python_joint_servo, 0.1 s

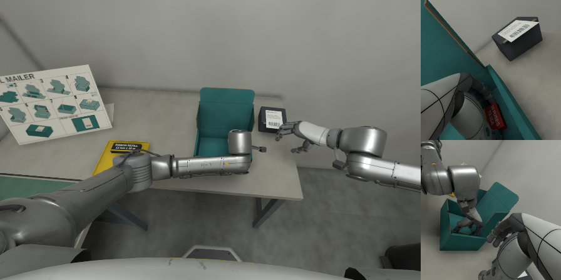R joints 31 80 -68 121 29 -6 35, 536 -261 153, 22 26 -94, 60 73 34, 54, tips 13 16 134, 25 86 135, 7 86 135, -11 86 132. L joints 44 10 -74 85 7 -80 84, 592 -92 21, 0 0 -100, -100 1 0, 48, tips 13 -17 134, 26 -80 136, 7 -81 136, -11 -46 62. Torso joints 819. Base. Head 3 53. Camera 129 1 709, 59 4 -80, 6 -100 0
right.servo_j([0.542, 1.393, -1.189, 2.120, 0.501, -0.113, 0.607])
right.gripper.move(0.054)
right.move_thumb(0.013, 0.016, 0.134)
right.move_index(0.025, 0.086, 0.135)
right.move_middle(0.007, 0.086, 0.135)
right.move_ring(-0.011, 0.086, 0.132)
left.servo_j([0.761, 0.170, -1.291, 1.485, 0.118, -1.395, 1.467])
left.gripper.move(0.048)
left.move_thumb(0.013, -0.017, 0.134)
left.move_index(0.026, -0.080, 0.136)
left.move_middle(0.007, -0.081, 0.136)
left.move_ring(-0.011, -0.046, 0.062)
torso.move(0.819)
base.move(0.000, 0.000, 0.000)
head.move(0.058, 0.931)

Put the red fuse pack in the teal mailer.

left.gripper.move(0.050)
left.move_thumb(0.013, -0.016, 0.134)
left.move_index(0.026, -0.082, 0.136)
left.move_middle(0.007, -0.082, 0.136)
head.move(0.060, 0.931)
